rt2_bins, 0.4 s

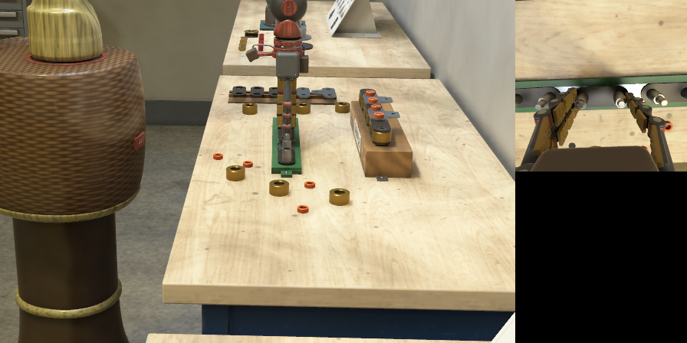R 517 122 51, 1 1 -100, 21 -98 0, 81. Base. Camera 891 -1743 623, -22 92 -34, 97 23 1

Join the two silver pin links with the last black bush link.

0 129 128 121 128 128 128 115 128 128 128
